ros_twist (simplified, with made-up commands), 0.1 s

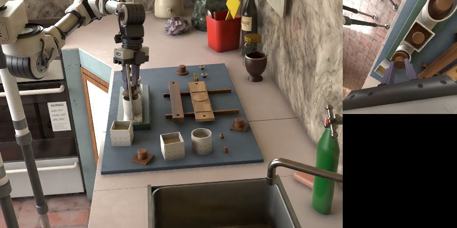R 558 -44 142, -13 -14 -98, 70 69 -19, 26. Base. Camera 641 -1421 767, 3 88 -48, 100 -6 -6

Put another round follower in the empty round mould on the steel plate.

twist: {linear: {x: 0.000, y: 0.000, z: -0.012}, angular: {x: 0.00, y: 0.00, z: 0.00}}
gripper: {position: 0.018}
cmd_vel: {linear: {x: 0.000, y: 0.000}, angular: {z: 0.00}}
